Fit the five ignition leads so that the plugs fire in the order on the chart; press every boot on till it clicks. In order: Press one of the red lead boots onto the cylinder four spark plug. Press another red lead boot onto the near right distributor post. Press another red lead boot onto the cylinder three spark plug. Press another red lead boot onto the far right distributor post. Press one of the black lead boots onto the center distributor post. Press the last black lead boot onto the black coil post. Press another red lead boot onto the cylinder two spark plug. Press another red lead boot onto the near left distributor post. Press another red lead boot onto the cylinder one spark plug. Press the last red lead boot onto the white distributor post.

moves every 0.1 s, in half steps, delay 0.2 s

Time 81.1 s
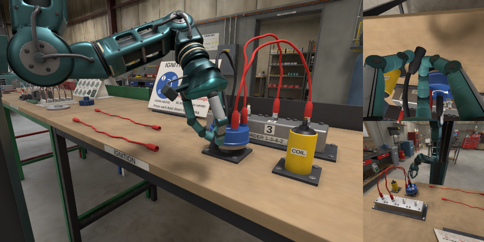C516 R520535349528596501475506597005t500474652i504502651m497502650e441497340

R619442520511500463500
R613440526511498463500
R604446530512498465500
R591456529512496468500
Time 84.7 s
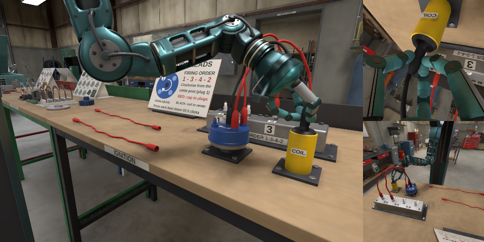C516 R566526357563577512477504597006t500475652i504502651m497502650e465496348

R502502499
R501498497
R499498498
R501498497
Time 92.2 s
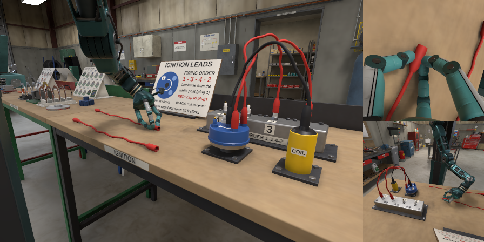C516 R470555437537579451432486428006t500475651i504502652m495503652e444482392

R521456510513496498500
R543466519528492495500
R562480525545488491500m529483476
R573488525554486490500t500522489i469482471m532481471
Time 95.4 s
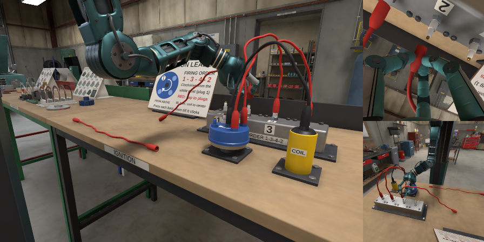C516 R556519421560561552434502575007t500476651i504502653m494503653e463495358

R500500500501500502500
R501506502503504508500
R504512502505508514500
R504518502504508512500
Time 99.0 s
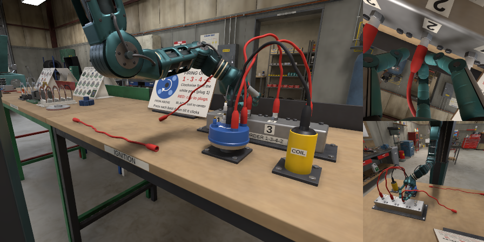C516 R557528421558564550437496578023t500465651i510506653m489506652e465494360

R491490494
R478482489500498500500
R449478489496494501500
R417480499490488502500
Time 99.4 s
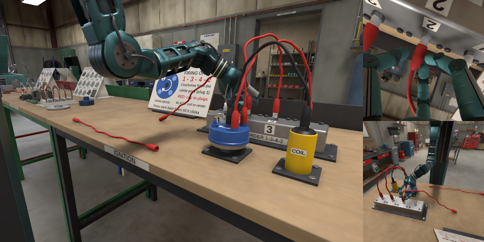C516 R556527421558564550437496578024t500464652i510506653m489506652e465495359

R390492518482482503500
R379508533478476503500
R372520540473472504500
R372522540472468502500
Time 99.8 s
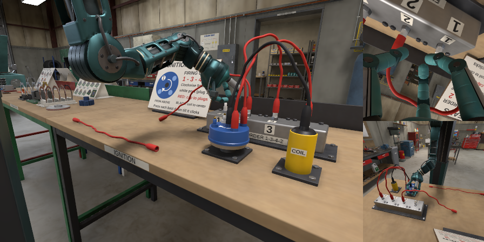C516 R538524422553569550430501572024t500464652i510506653m489506652e457496354

R371522536473466499500
R370522534473464499500
R371520539472462498500
R376516550473458497500
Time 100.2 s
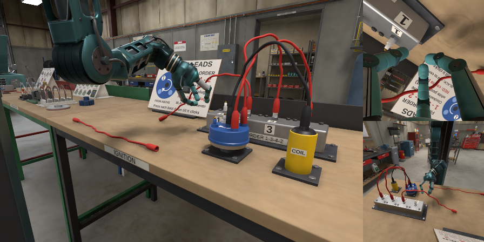C516 R508529430540579545415515550024t500464652i510506653m489506652e451497351

R394508576478452496500
R416502600482450498500
R433506617483444504500
R443518618484440511500
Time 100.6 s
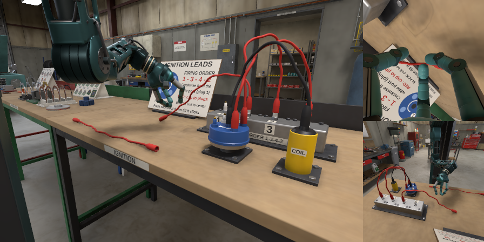C516 R487531441531585542405523523024t500464652i510506653m489506652e449497354

R456532608489444515500
R468540590494454516500
R482542554499472513500
R493536522500488507500
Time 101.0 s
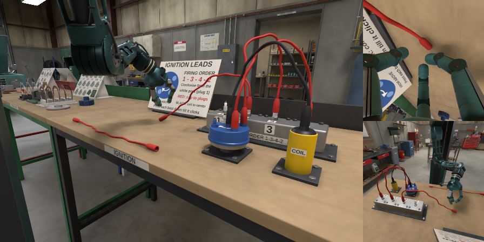C516 R476536464509591541403517483024t500464652i510506653m489506652e450493370

R498524504502496503500
hold
hold
hold
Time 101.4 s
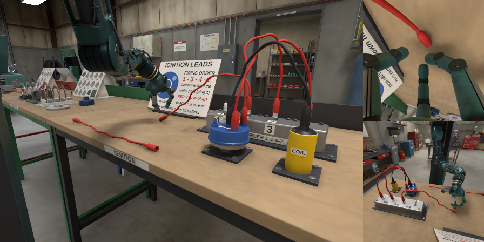C516 R474542469500591541404512474024t500464652i510506653m489506652e451491375

Rt500510500i509505499
Rt500512503i508505499
Rt500512503i508505499
Rt500515500i511506500
Rt500514498i512507501
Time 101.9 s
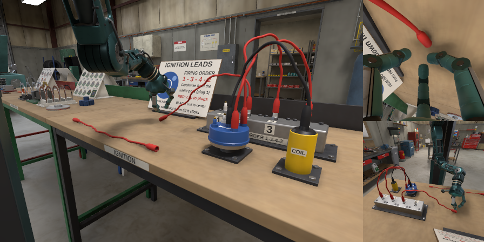C516 R474542469500591542404512474022t500473654i516509652m489506652e451492375

Rt500510498i513507501
hold
hold
hold
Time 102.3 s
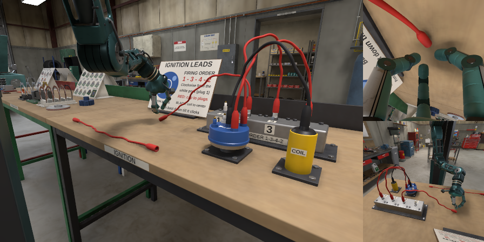C516 R474542469500591542404512474021t500487653i527516652m489506652e451492375

hold
R511512505502496506500
R520524511505494511500
R522532511505494511500
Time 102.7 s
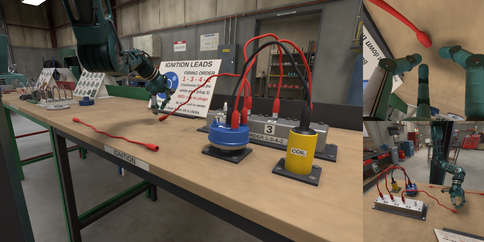C516 R474542469500591542404512474024t500488653i532518653m489506652e451492375

R520532511505494507500
R515530507502496503500
R509524506
R505516504
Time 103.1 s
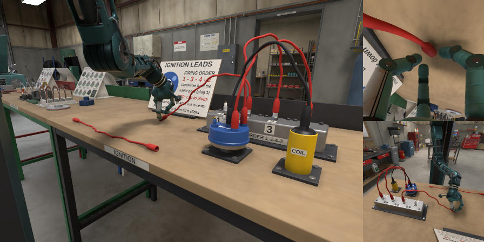C516 R478549472492589544405507470024t500488653i532519653m489506652e454491376

R504510502
R503506501
hold
hold
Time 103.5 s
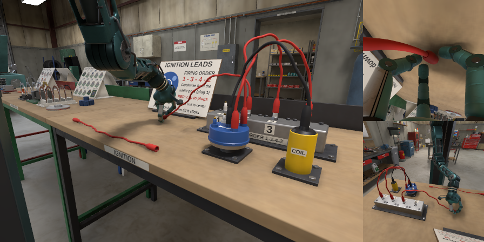C516 R479552472492589544405507470024t500488653i532519653m489506652e455490378

hold
Rt500505500i496497500m504498500
hold
Rt500506500i496497500m504498500
Rt500504500i496497500m504497500
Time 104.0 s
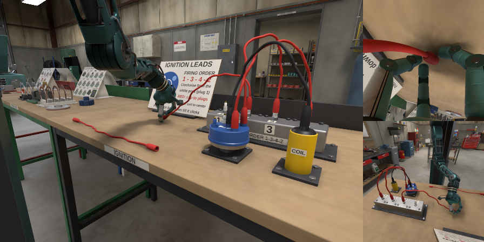C516 R479552473492589544405507470019t500491653i530517653m491505653e455490378

Ri496497500m504497500
Rt500503499i496497500
Ri496497500
Ri499500499
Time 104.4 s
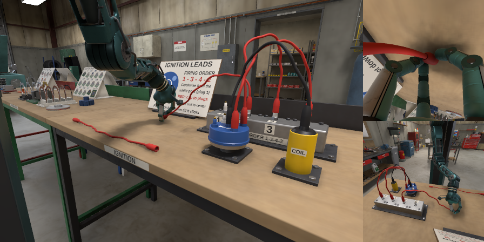C516 R479552473492589544405507470013t500493654i526515653m493504654e455490378

Rt500514492i485491493m518490488
Rt500525483i472484483m530482474
Rt500533475i463479474m538478461
Rt500532476m537479462
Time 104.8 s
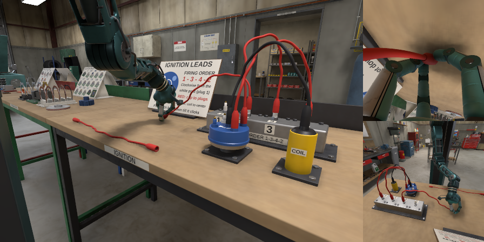C516 R479552473492589544405507470009t500494653i522513651m494503653e455490378

Rt500529478i465480476m535480465
hold
hold
hold
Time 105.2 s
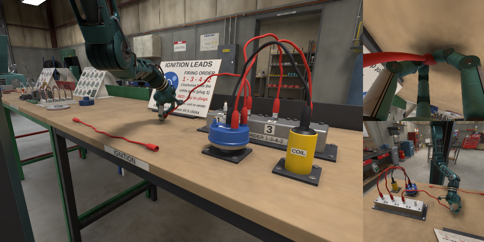C516 R479552473492589544405507470006t500497652i522513651m496502652e455490378

hold
R500484500
R504468495
R517452476494502495500
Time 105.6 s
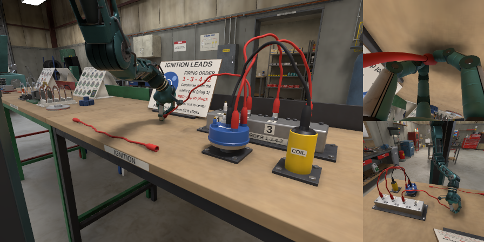C516 R479552473492589544405507470006t500497652i522513651m496502652e455490378

R532448451487506485500
R547460421480508478500
R557480397475510474500m535480464
R562488386473512472500
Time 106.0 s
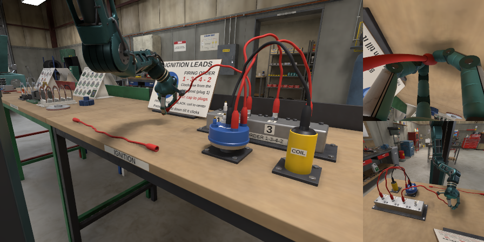C516 R484543466499592539405511472006t500496652i522513651m496502652e455492374

R559482386475514471500
R555472386475514471500
R553464387475514471500
R553464387475512471500
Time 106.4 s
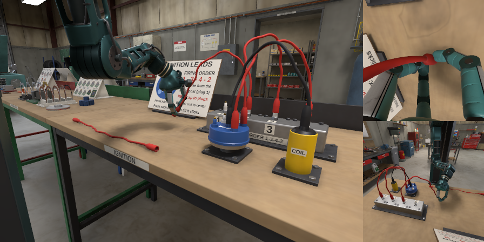C516 R498538440522595520406527477006t500496652i522513651m496503652e453496360

R555466386476510473500
R556464388478510472500
R557458390479512470500
R554452392479512470500
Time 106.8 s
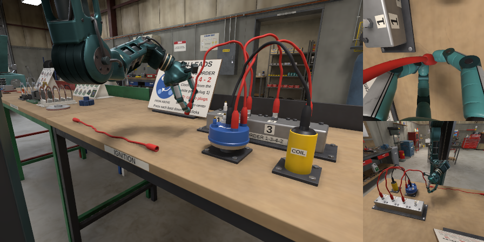C516 R508532419539592504411539478006t500497652i522513651m496502652e451497352

R549450395478514472500
R542458400479514473500
R535472410481512477500
R523496435486508483500
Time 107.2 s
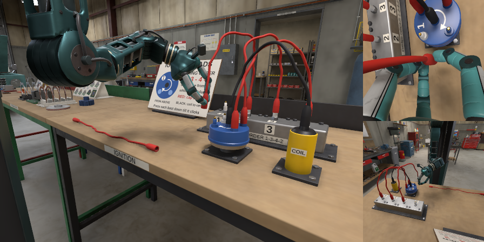C516 R520521394558580485419555479006t500497652i522513651m496503652e447497339

R512512465493506490500
R504516488497502495500
R501508497
hold
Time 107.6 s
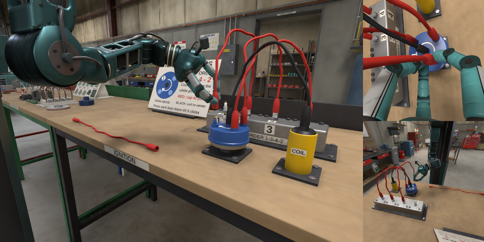C516 R523521384563574478423560479006t500497651i522513651m496502652e444497334

hold
hold
R500508500504504502500m535480465
R500516500505506504500
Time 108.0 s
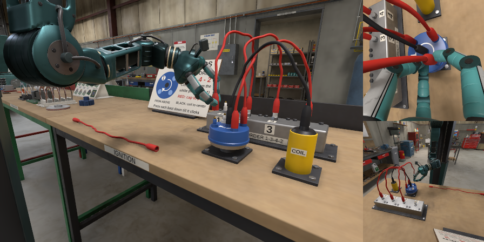C516 R523521384564574478423560478006t500497651i522513651m496502652e444497334

R501520502
R501520502
R500520500m536479464
R499522498
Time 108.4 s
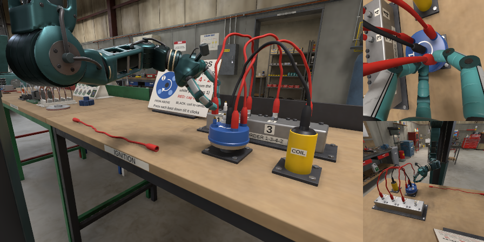C516 R523525384562575478421559482006t500497651i522513651m496502652e444497335

R500522500
R500520500
R502518499
R502520499501500502500
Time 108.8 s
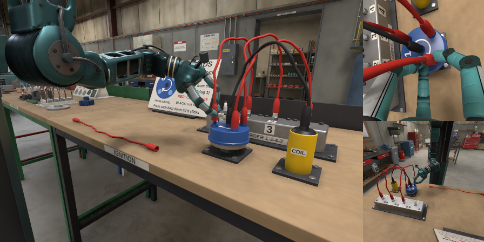C516 R523529384562575478422559482006t500496652i522513651m495503653e444497335

R503522498
R503524498
R503526498
R503524498
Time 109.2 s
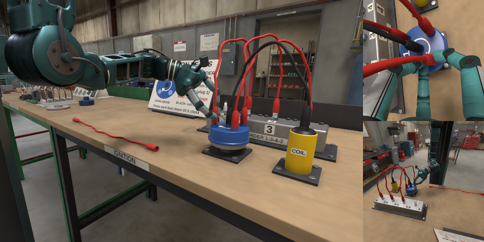C516 R523531384562575478422560482006t500497651i522513651m496502652e444497335

R503522498
R503520498i465480476
R503514498
R502506499
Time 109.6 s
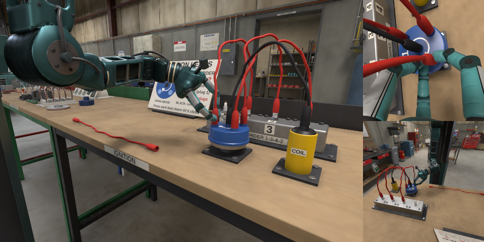C516 R523532384563575478422560482005t500496651i522513651m497502652e444497335

R500500500
R500496500
R500494500
hold
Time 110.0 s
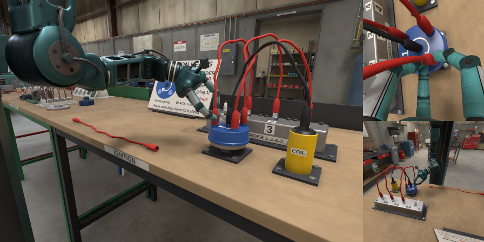C516 R523532384562576478421559482006t500496652i522513651m496503652e444497335

hold
Rt500513491i482489490m521488482
Rt500491501i510506499m494504500
Ri508505498
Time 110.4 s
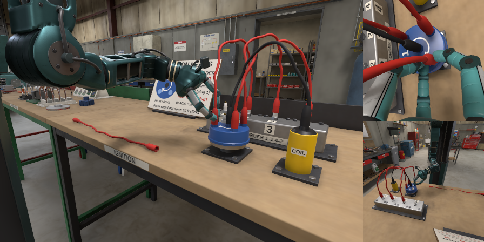C516 R523531384561576478421559482006t500496652i522513651m496503653e444497335

Ri508505497
Ri509505500
Ri504502502
Ri501501503
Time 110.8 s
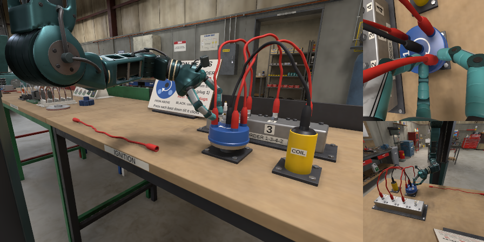C516 R523531384562576478421559482022t500488652i530517649m490506652e444497335

hold
Ri498499502
hold
hold
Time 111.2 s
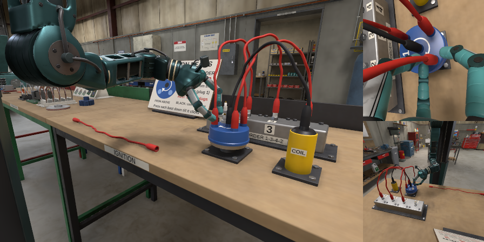C516 R523531384562576478421559482024t500488652i533519652m490506652e444497335

hold
R486496505
R469488512
R440480522
R416480529497498502500
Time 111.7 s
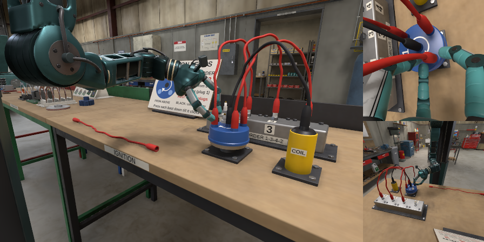C516 R522530385562576478421559482024t500488652i532518653m490506652e444497335

R402496527484490509500
R400516518469480519500
R414532506455470529500
R427538500445464536500
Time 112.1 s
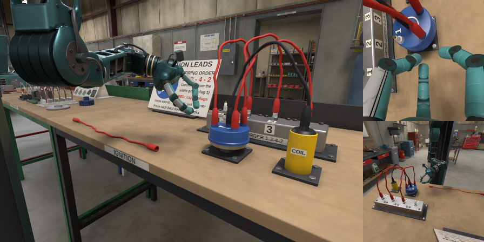C516 R504528390560576476421555474024t500488652i532518653m490506652e447497334

R431538495441460538500
R426534495443460540500
R426532495446462538500
R432534496451466531500
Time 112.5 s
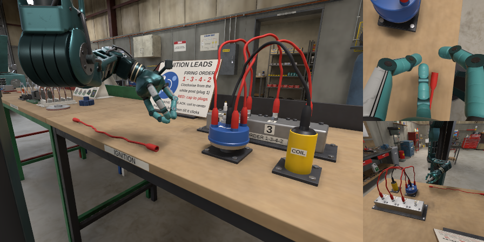C516 R486536389549577459425513436024t500488652i532518653m490506652e449497336

R454536498469476522500
R479534498486488512500
R495522496
hold
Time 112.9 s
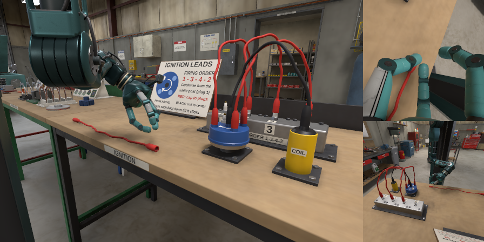C516 R477542389546573449437486424024t500488652i532518653m490506652e449497339

hold
hold
Rt500489500i491495500
Rt500487499i492495502
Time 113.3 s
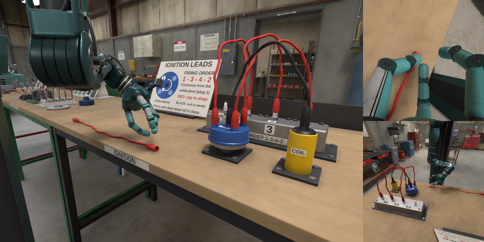C516 R476544388545573449438485423024t500488652i532518653m490506652e449497339

Rt500486499i492495502
Rt500484500i491495501
Ri489494499
Ri488493498
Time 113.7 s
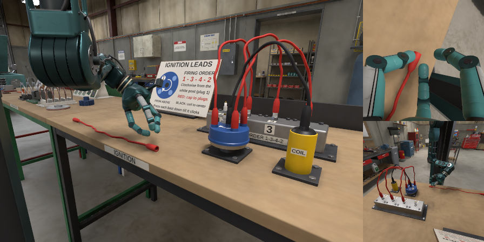C516 R476544388545573449438485423028t500472652i523513655m490506652e449497339

Rt500497500i491495498
hold
hold
R494514492
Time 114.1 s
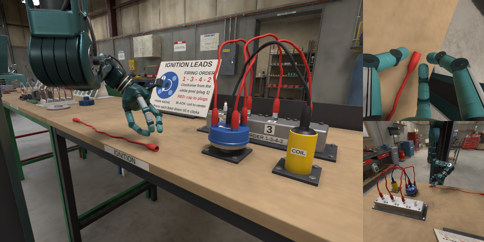C516 R476544388545573449438485423025t500464652i512507653m490506652e449497339

R488530486501502502500
R487538485
R490536490
R497532495501500502500
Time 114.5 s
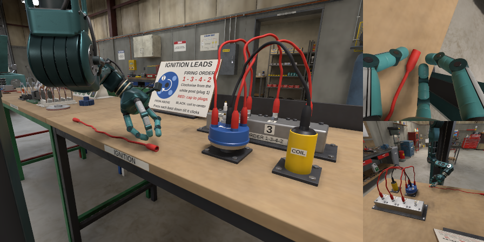C516 R475548386544574449437485424024t500463652i511506652m490506652e450497338

R499526498
R500520500
R498512501
R498506501
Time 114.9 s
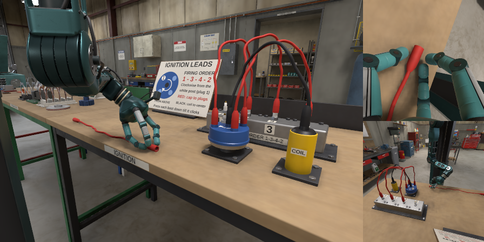C516 R474554385544574449437485424024t500463652i511506652m490506652e450497337

hold
Rt500499501
hold
Rt500502500i498499500m502499500
Rt500505500i496498500m504498500
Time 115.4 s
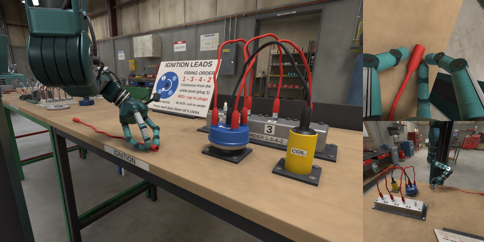C516 R474555385544574449437486424023t500464652i511506652m490506652e450497338

Ri496498500
Rt500505500i496497500m505497500
Rt500505500i496497500
Rt500505500
Rt500505500
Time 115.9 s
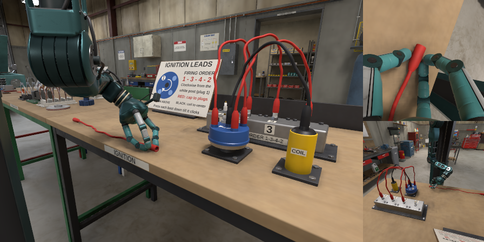C516 R474555386544574450437486424015t500469652i508504653m493504653e450497338

Rt500505500
Rt500505498i490494494m510494494
Rt500516493i476486482m524486482
Rt500527485i465480467m535480467
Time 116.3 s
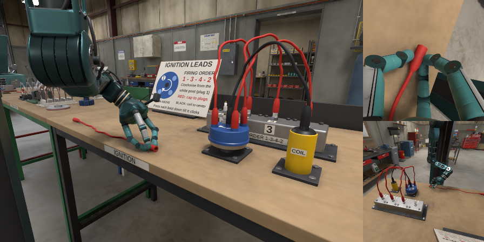C516 R474555386544574449437485424012t500473653i507504654m493504654e450497338

Rt500523489i469482473m532482473
R501500502t500520490i473485477m528484476
R501498502t500520491
R501484502
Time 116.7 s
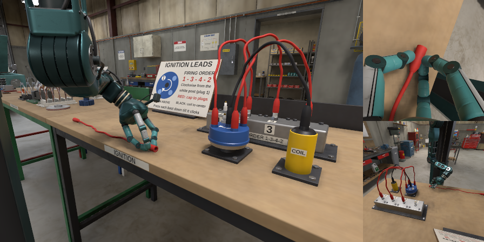C516 R474555385544574449437485424006t500475651i504502652m495503653e450497338

R502468503503500501500
R513450518514498500500
R523444537529494499500
R536452555544492501500
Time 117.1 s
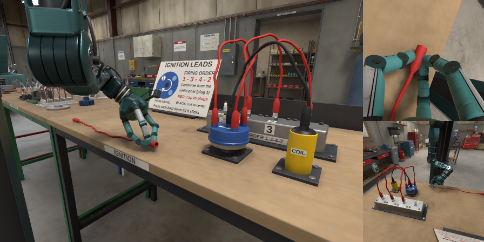C516 R475550387544576453437488423007t500476651i504502652m494503653e450497336

R544466567553492500500t500522489i470482473m532482472
R546470570559494501500t500525487i467481468m535480467
R546468570560498502500t500528485i464479464m537478463
R546464563560506502500
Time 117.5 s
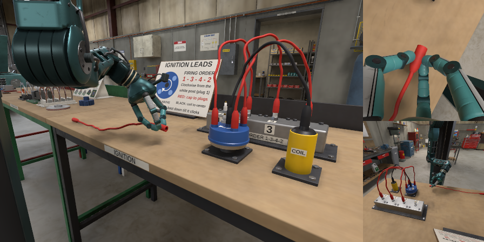C516 R482543399545587479441511420007t500476651i504502652m494503653e450497332

R547462557559514505500
R551464552557520509500
R555468547554524514500
R558470545552526515500
